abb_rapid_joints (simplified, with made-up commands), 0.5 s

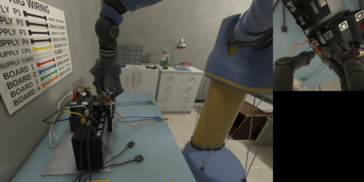R joints 112 32 96 92 62 25 -96, 290 -976 986, -20 -3 -98, -54 -83 14, 16, tips 0 -20 176, 15 18 178, -15 19 177. Torso joints 684. Base. Camera 787 -902 1231, -91 9 -41, 7 100 7
MoveAbsJ [111.7,31.6,95.9,92.3,62.3,25.3,-95.6], v10, fine, tool0;
g_MoveTo 15.9;
Set_thumb [0.0,-19.9,175.6];
Set_index [15.2,18.3,177.7];
Set_middle [-15.2,18.9,177.4];
Set_torso [684.4];
Set_base [0.0,0.0,0.0];

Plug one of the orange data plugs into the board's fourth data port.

MoveAbsJ [111.7,31.6,95.9,92.3,62.3,25.2,-95.6], v10, fine, tool0;
g_MoveTo 8.7;
Set_thumb [0.0,-17.0,176.5];
Set_index [15.2,15.3,178.0];
Set_middle [-15.2,15.1,178.3];
